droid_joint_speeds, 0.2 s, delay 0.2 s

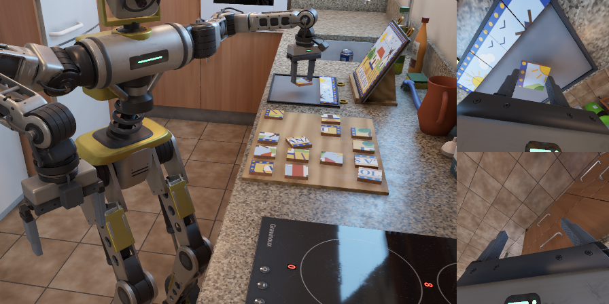R joints -32 118 22 101 111 -73 21, 410 -397 72, 0 0 -100, 0 100 0, 110. L joints 96 127 -87 101 -92 98 -46, 138 614 58, 0 0 -100, -35 -94 0, 55. Torso joints 398. Base. Camera 1072 -652 584, -63 62 -47, 69 72 1

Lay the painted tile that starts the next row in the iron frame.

[-0.01, 0.00, 0.00, 0.00, -0.01, 0.01, 0.00, 0.00, 0.01, -0.27, -0.06, -1.07, -0.12, -0.11, 0.68, 0.55, 0.004, 0.000, 0.000, 0.00]
